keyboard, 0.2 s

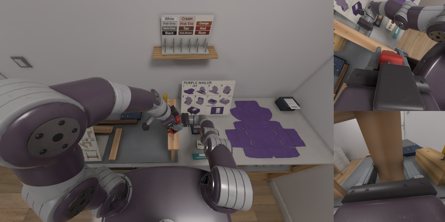R 38 798 514, -100 1 -2, -2 -1 100, 70. L 44 502 305, 46 88 15, 32 -1 -95, 46. Base. Head -1 53. Camera 921, 0 80 60, 100 0 0

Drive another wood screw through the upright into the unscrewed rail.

R> x10 L> a1 s1 x10
